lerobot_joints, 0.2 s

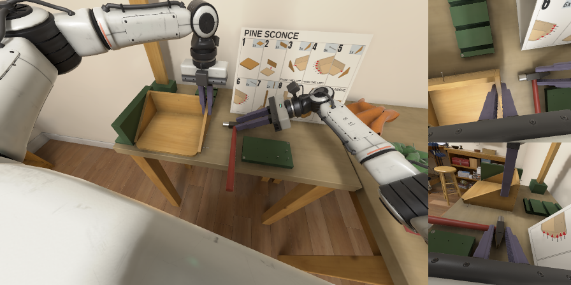R joints 64 12 -59 51 -67 75 -79, 548 70 24, -19 85 -50, 98 22 0, 29. L joints 101 36 -97 85 99 -90 58, 523 192 72, 0 -1 -100, 16 -99 1, 10. Torso joints 293. Base. Head 20 52. Camera 140 25 415, 58 21 -79, 34 -94 0
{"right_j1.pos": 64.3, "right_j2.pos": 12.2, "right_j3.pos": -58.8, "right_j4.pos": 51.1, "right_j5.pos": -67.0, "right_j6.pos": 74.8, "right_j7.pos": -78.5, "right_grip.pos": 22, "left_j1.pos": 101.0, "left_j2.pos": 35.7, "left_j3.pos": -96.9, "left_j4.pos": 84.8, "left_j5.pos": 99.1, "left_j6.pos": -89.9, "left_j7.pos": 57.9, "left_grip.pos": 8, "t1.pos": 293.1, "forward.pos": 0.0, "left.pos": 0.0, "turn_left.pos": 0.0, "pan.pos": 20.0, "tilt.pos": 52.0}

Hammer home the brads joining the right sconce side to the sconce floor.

{"right_j1.pos": 64.3, "right_j2.pos": 12.2, "right_j3.pos": -58.9, "right_j4.pos": 51.2, "right_j5.pos": -67.1, "right_j6.pos": 74.8, "right_j7.pos": -78.5, "right_grip.pos": 28, "left_j1.pos": 100.9, "left_j2.pos": 36.0, "left_j3.pos": -97.0, "left_j4.pos": 84.8, "left_j5.pos": 98.9, "left_j6.pos": -89.9, "left_j7.pos": 57.6, "left_grip.pos": 0, "t1.pos": 293.0, "forward.pos": -0.1, "left.pos": 0.2, "turn_left.pos": 0.0, "pan.pos": 19.9, "tilt.pos": 52.0}
